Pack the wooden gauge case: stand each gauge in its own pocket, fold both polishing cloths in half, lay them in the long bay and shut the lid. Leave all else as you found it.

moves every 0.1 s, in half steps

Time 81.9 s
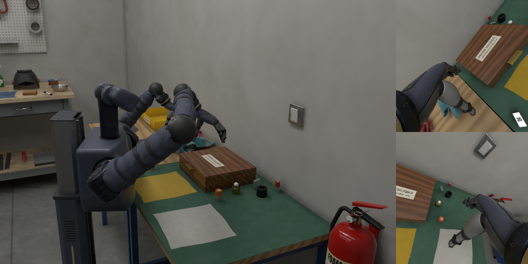C518 R511623611500600500600500506096t515488623i521606624m504606625r487607622l472604602e488588529 L474643710500600500400500494096t515512623i521394624m504394625r487393622l472396602e397651729

hold
R500498500 L500498500
R500492500e500492500 L500492500e500492500
R500484500e500482500 L500482500e500482500
R499476498e502474499 L499474498e500474500
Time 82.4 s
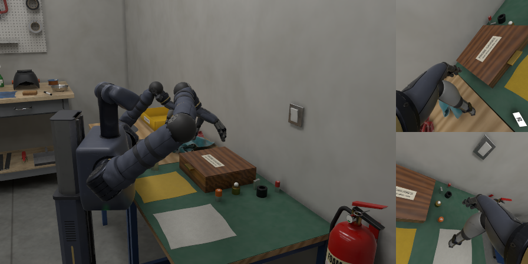C518 R511621611500600500600500506096t515488623i521606624m504606625r487607622l472604602e488586529 L474641710500600500400500494096t515512623i521394624m504394625r487393622l472396602e397649729

R499468498e502468499 L499468498e500468500
R502460499e500462500 L500462500e499460498
R502454499e498458501 L500454500e501456502
R499448498e496454501 L500448500e508454503
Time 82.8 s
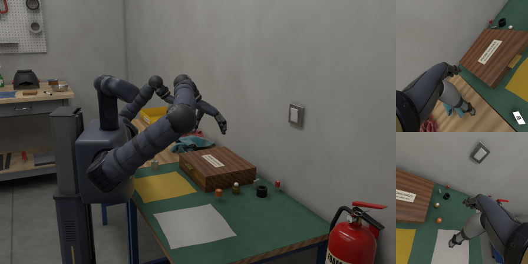C518 R512613611500600500600500506096t515488623i521606624m504606625r487607622l472604602e488578529 L474632710500600500400500494096t515512623i521394624m504394625r487393622l472396602e398641729

R497450500e498456501 L499450498e507456502
R500456500e500458500 L499456498e500458500
R500460500e500458500 L500460500e497458500
R500460500e500458500 L500460500e500458500
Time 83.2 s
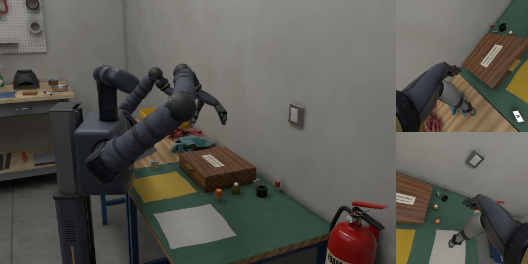C518 R511603611500600500600500506096t515488623i521606624m504606625r487607622l472604602e487569529 L473622710500600500400500495096t515512623i521394624m504394625r487393622l472396602e398632729

R500458500e500458500 L500458500e500458500
R500456500e500458500 L500456500e500458500
R500458500e500458500 L500458500e500458500
R500458500e500458500 L502458499e500458500
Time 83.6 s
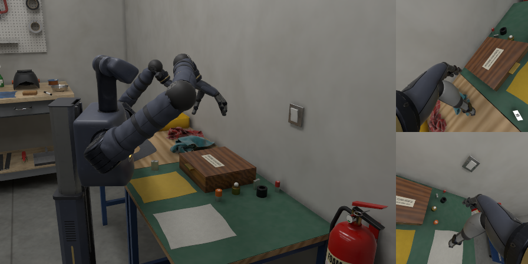C518 R511594611500600500600500506096t515488623i521606624m504606625r487607622l472604602e487560529 L473613710500600500400500494096t515512623i521394624m504394625r487393622l472396602e398623729

R500460500e500458500 L502460499e500458500
R499458498e500458500 L500458500e500458500
R499458498e500460500 L499458498e500460500
R502460499e500460500 L499458498e500460500
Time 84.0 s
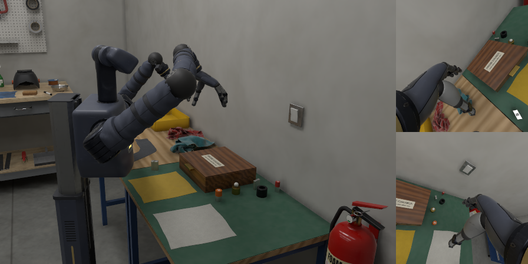C518 R511585611500600500600500506096t515488623i521606624m504606625r487607622l472604602e487551529 L474604710500600500400500494096t515512623i521394624m504394625r487393622l472396602e398614729

R502460499e500460500 L500460500e499460498
R500458500e500458500 L500458500e500458500
R500458500e500458500 L500460500e500460500
R500458500e500458500 L500458500e500458500
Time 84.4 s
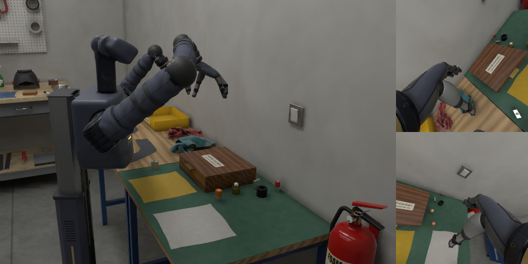C518 R511576611500600500600500506096t515488623i521606624m504606625r487607622l472604602e487542529 L474595710500600500400500494096t515512623i521394624m504394625r487393622l472396602e398605729

R499460498e502460499 L500460500e497460500
R499460498e500460500 L499460498e499458498
R500458500e500460500 L499458498e500460500
R500458500e500458500 L500458500e501460502
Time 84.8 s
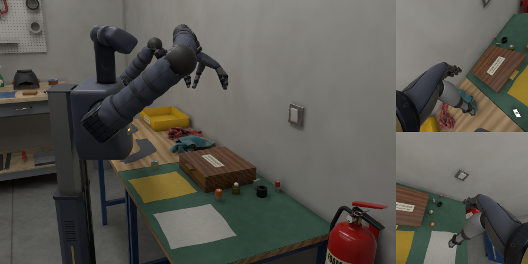C518 R511567611500600500600500506096t515488623i521606624m504606625r487607622l472604602e487533529 L473587710500600500400500494096t515512623i521394624m504394625r487393622l472396602e398596729

R500458500e500458500 L500458500e500458500
R500460500e500460500 L500460500e499458498
R500460500e500460500 L500460500e500460500
R499460498e500460500 L500458500e500460500
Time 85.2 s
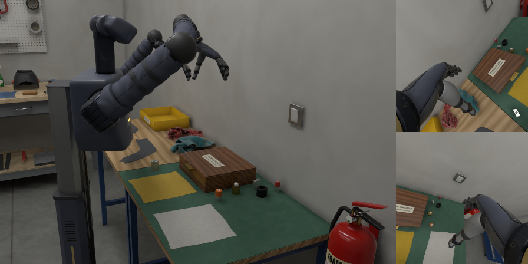C518 R511559611500600500600500506096t515488623i521606624m504606625r487607622l472604602e487524529 L474579710500600500400500494096t515512623i521394624m504394625r487393622l472396602e398587729

R499460498e500460500 L499460498e500460500
R500462500e500460500 L499462498e500462500
R500464500e502460499 L500464500e499462498
R500468500e503462497 L500468500e493462498
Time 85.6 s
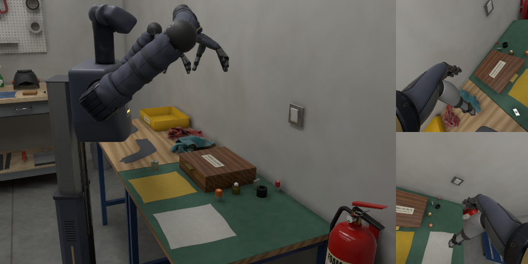C518 R511550611500600500600500506096t515488623i521606624m504606625r487607622l472604602e488515529 L474569710500600500400500494096t515512623i521394624m504394625r487393622l472396602e398579729

R502476499e503470497 L500476500e493470498
R500484497e502482499 L500484500e497482500
hold
R500498500
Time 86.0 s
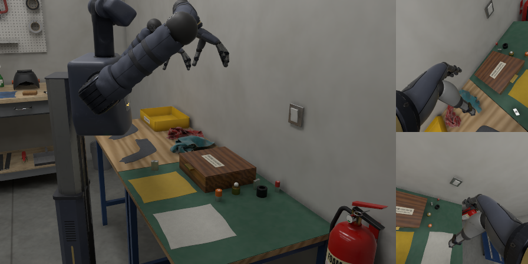C518 R511546611500600500600500506096t515488623i521606624m504606625r487607622l472604602e488511529 L473566710500600500400500495096t515512623i521394624m504394625r487393622l472396602e397574729

hold
hold
L499498498
hold
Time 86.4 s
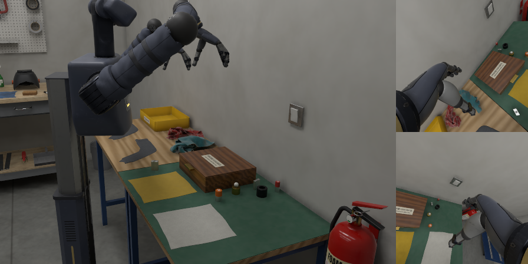C518 R511547611500600500600500506096t515488623i521606624m504606625r487607622l472604602e488511529 L474566710500600500400500494096t515512623i521394624m504394625r487393622l472396602e397574729

B500500506
B501500519
B502500536
R498498504 L498500504 B503500550
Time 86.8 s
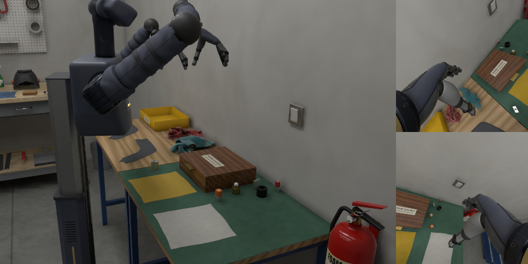C518 R511547614500600500600500509096t515488623i521606624m504606625r487607622l472604602e492511534 L470566712500600500400500491096t515512623i521394624m504394625r487393622l472396602e390574728

R498498507 L497500505 B504500561
B504500568
R498500501 B504500571
B504500570
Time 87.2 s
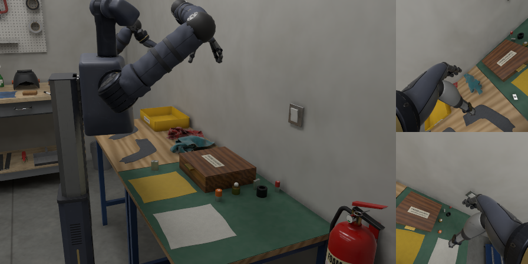C518 R506546638500600500595500530096t515488623i521606624m504606625r487607622l472604602e503511553 L444566725500600500405500470096t515512623i521394624m504394625r487393622l472396602e366574724

L497498497 B504500565
B503500557
B503500545
L503500497 B502500530
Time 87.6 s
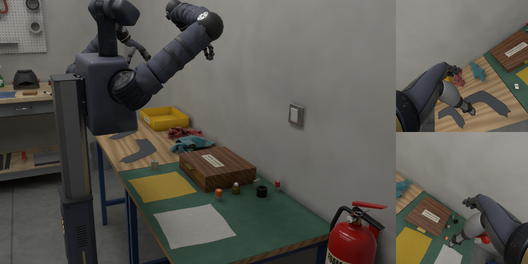C518 R497546655500600500589500546096t515488623i521606624m504606625r487607622l472604602e510511571 L422566730500600500411500454096t515512623i521394624m504394625r487393622l472396602e345575715

B501500514
R505500493 L506498498
hold
hold
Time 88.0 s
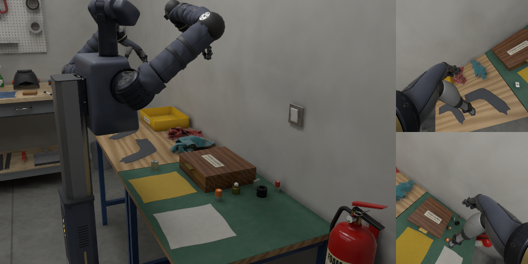C518 R496546657500600500588500548096t515488623i521606624m504606625r487607622l472604602e510511573 L419566730500600500412500452096t515512623i521394624m504394625r487393622l472396602e342574714

hold
hold
hold
Ri499500500m500496500
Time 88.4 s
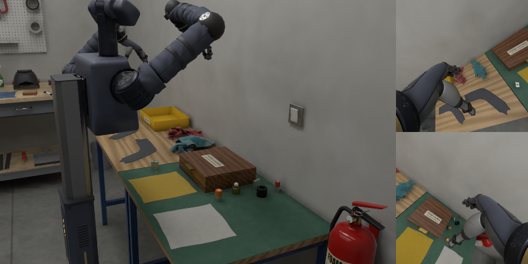C518 R496546657500600500588500548096t515488623i521606624m504606625r487607622l472604602e511511573 L419566731500600500412500452096t515512623i521394624m504394625r487393622l472396602e343574714

Ri497500500m500476497r500484501l500495502
Ri496500500m501449480r500456492l502471507
Ri495500500m502445456r502438465l506442491
Rm502466457r503453448l507442463
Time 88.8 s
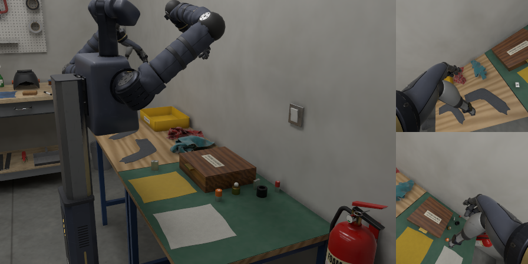C518 R497546657500600500588500548077t515488623i517605624m505555604r488560611l474571608e511511573 L419566730500600500412500452096t515512623i521394624m504394625r487393622l472396602e343574714

Rm501488474r502479458l505468455
Rm501498492l501493470
Rm500499495l500501487
Rr500500498
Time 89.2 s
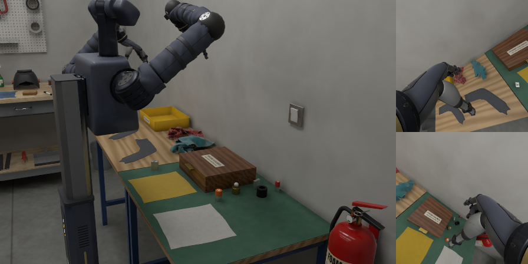C518 R496546657500600500588500548072t515488623i515605624m506543577r490539570l479539563e510511573 L419566730500600500412500452096t515512623i521394624m504394625r487393622l472396602e343574714

Rr500500498l500501497 Lm500501500
Rl500500499 Li498500500m500515500r500508501l500501501
Rr500500498 Li496500500m500547485r500538496l502520507
Li495500500m501555465r502563471l505552498
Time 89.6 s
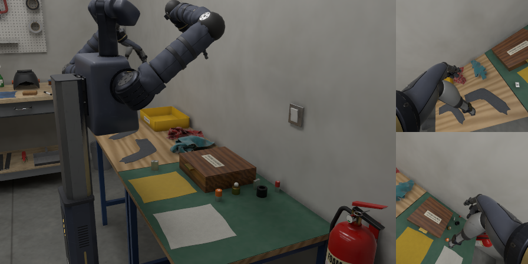C518 R496546657500600500588500548072t515488623i515605624m506543575r490539568l478539560e510511573 L419566730500600500412500452092t515512623i519394624m504415624r487407623l472401605e343574714

Rr500501499 Lm502541453r502553450l507562471
Rr500501499 Li498500500m502517465r502526452l505541452
Lr501504473
Lm501501495l500500483
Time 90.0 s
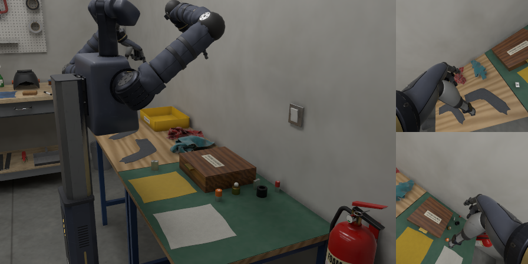C518 R496546657500600500588500548072t515488623i515605624m506543575r490540566l478539560e510511573 L419566730500600500412500452072t515512623i516395624m506456576r490460569l478462565e343574714

hold
Lm500500499r500500499l501500498
R497502500501500502500
R493506504502498506500 Ll500499499
R485512508503496513500
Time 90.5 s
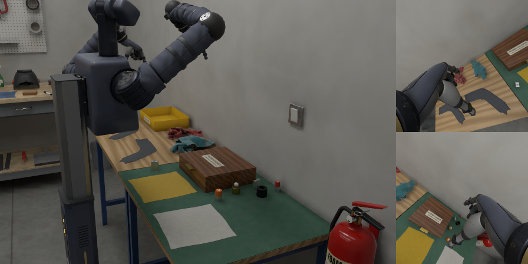C518 R496547657498600501587501549072t515488623i515605624m506543575r490540566l478539560e511512573 L419566730500600500412500452072t515512623i515394624m506456574r490460566l479461560e343574714

R476518513506494519500
R468522518508492525500
R459526520509492532500e517526504
R449528521510492539500e521532503
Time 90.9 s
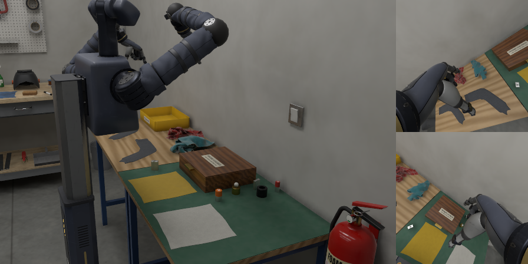C518 R490551660483599505584512553072t515488623i515605624m506543575r490540566l478539560e514517574 L419566730500600500412500452072t515512623i515394624m506456574r490460566l478461560e343574714

R439524521512492548500e525540505
R431518521513492555500e528550505
R426510519516492561500e530558503
R422500517515494569500e531564502
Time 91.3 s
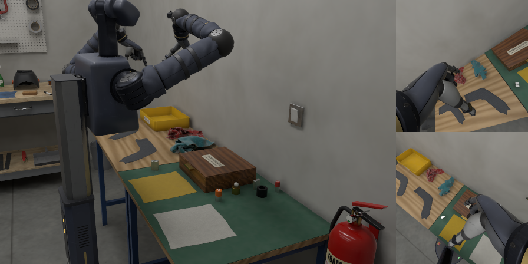C518 R474555665449585511572535560072t515488623i515605624m506543575r490540566l478539560e520527576 L419566730500600500412500452072t515512623i515394624m506456574r490460566l478461560e343574714

R420484514515498578500e531572502
R424468510514500583500e530582501
R436450508512504590500e527588498
R451432505510506597500e523592496
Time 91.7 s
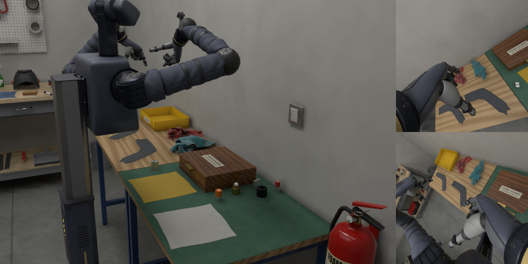C518 R455547669408534518537565566072t515488623i515605624m506543575r490540566l478539560e526543576 L419566730500600500412500452072t515512623i515394624m506456574r490460566l478461560e343574714

R474418501507508603500e519596491
R506410500502510609500e515604487
R537408500498512613500e508606485
R571412499495514619500e501612483
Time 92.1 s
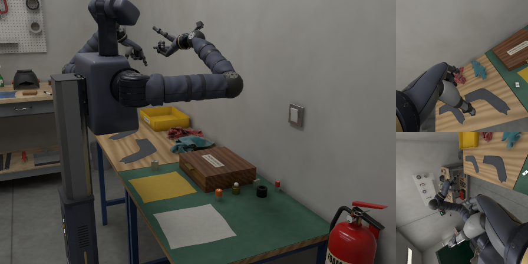C518 R455525669412459526485573566072t515488623i515605624m506543575r490540566l478539560e529563574 L419566730500600500412500452072t515512623i515394624m506456574r490460566l478461560e342574714

R605426499492516621500e493616480
R639450498487516622500e485618476
R666480496486516627500e477614470
R686518491481514631500
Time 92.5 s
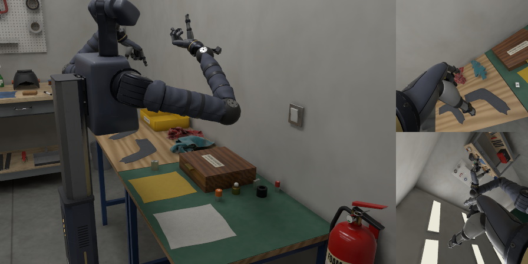C518 R485512670480410539438543566072t515488623i515605624m506543575r490540566l478539560e526586568 L419566730500600500412500452072t515512623i515394624m506456574r490460566l478461560e343574714

R699558485479514635500
R700602477478514636500
R688644466476512637500e448600447
R663680453476510640500e443592444
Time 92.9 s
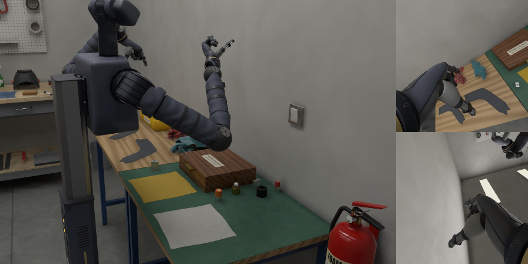C518 R530533666564443551430484570072t515488623i515605624m506543575r490540566l478539560e518608558 L419566730500600500412500452072t515512623i515394624m506456574r490460566l478461560e343574714

R624706442475508639500e439580439
R581718432474508634500e438568438
R538718425473506627500e438558438
R496710416473504622500e436548436
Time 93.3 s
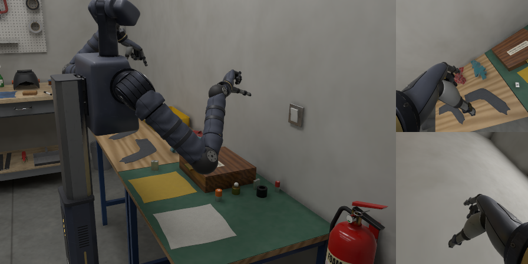C518 R550582652580532550471447580072t515488623i515605624m506543575r490540566l478539560e505622544 L419566730500600500412500452072t515512623i515394624m506456574r490460566l478461560e343574714

R461696407472504617500e437540433
R438676395471506610500e435532432
R428650387472510599500e435522432
R433622383474514586500e438512432
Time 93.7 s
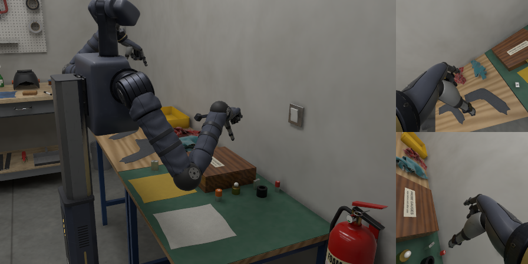C518 R537622629531588535516459590072t515488623i515605624m506543575r490540566l478539560e491629529 L419566730500600500412500452072t515512623i515394624m506456574r490460566l478461560e343574714

R450596382477520571500e442506434
R473574383479528555500e448498437
R495558385482534540500e450492440
R515546386483538526500e454488444
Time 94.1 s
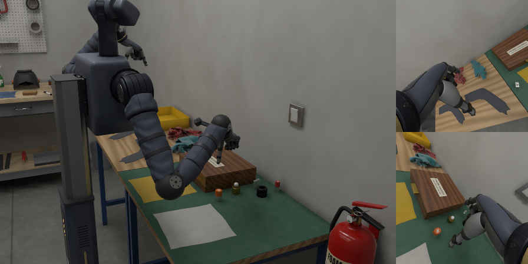C518 R528640604495598520546484588072t515488623i515605624m506543575r490540566l478539560e478629515 L419566730500600500412500452072t515512623i515394624m506456574r490460566l478461560e343574714

R530538389482542516500
R539530392484542509500
R541522395486540502500
R539514402486536496500
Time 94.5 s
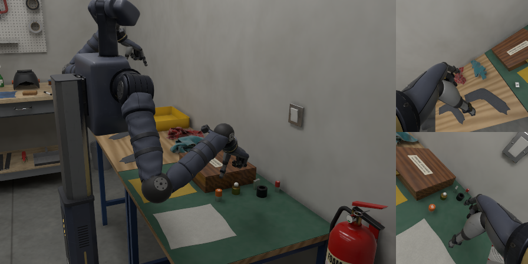C518 R534646583491599512568497573072t515488623i515605624m506543575r490540566l478539560e469626504 L419566730500600500412500452072t515512623i515394624m506456574r490460566l478461560e343574714

R536508410486532493500e477478464
R532504421486526493500e482478468
R527502431489522494500e485482476
R522500443492518494500e486486481
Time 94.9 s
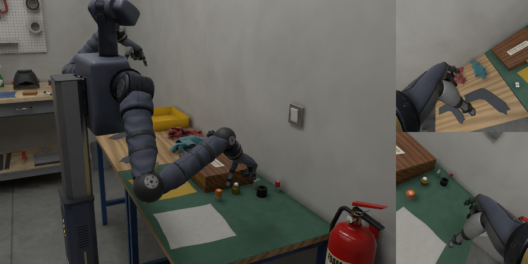C518 R541648564496600505582500557072t515488623i515605624m506543575r490540566l478539560e465622498 L419566730500600500412500452072t515512623i515394624m506456574r490460566l478461560e343574714

R516498457493514495500e490488485
R511498470495510497500e494490490
R505498482496506498500
R502500493
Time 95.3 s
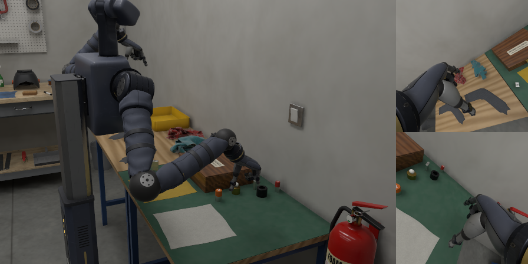C518 R544648555500600500588500548072t515488623i515605624m506543575r490540566l478539560e463620495 L419566730500600500412500452072t515512623i515394624m506456574r490460566l478461560e343574714

hold
hold
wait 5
Le511510506
Le518516511
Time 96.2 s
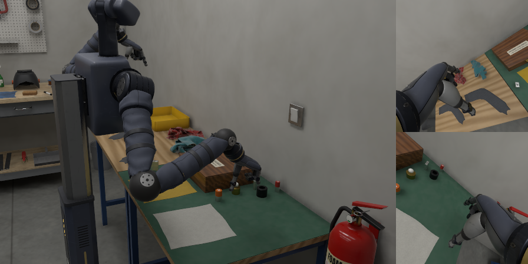C518 R544648555500600500588500548072t515488623i515605624m506543575r490540566l478539560e463620495 L419566730500600500412500452072t515512623i515394624m506456574r490460566l478461560e343575715

Le518518511
Le520516511
Le519514510
Le519516510
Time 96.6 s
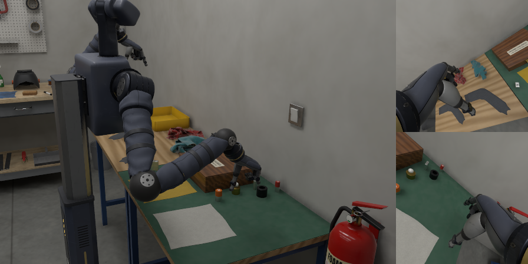C518 R544648555500600500588500548072t515488623i515605624m506543575r490540566l478539560e463620495 L419566730500600500412500452072t515512623i515394624m506456574r490460566l478461560e347579717

Le519516510
Le518514508
Rt500505502i500489502 L504504499t500495501i500505501e517510507
Rt500512502i500483502 L516512500500502497500t500488501i500511501
